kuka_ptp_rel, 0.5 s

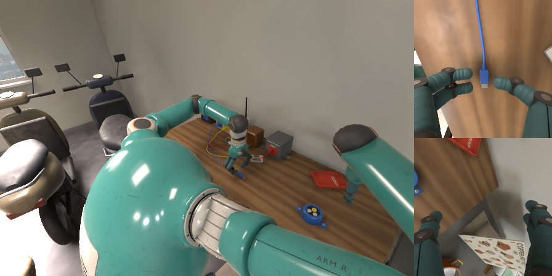R joints 61 111 -21 131 -100 77 -106, 469 -382 200, 59 -20 -78, 73 -30 62, 126, tips 0 -75 146, 12 74 147, -12 74 147. L joints 103 43 -70 119 89 -93 -90, 374 27 37, 1 1 -100, 99 -14 1, 28, tips 0 23 129, 12 -22 130, -12 -22 130. Torso joints 420. Base. Camera -81 -408 622, 48 69 -55, 78 -61 -8

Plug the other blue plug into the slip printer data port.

R: PTP_REL {A1 -0.02, A2 0.01, A3 -0.02, A4 -0.04, A5 0.00, A6 -0.06, A7 -0.04}
L: PTP_REL {A1 -2.07, A2 -0.54, A3 -1.23, A4 -0.70, A5 -2.35, A6 1.52, A7 -1.32}
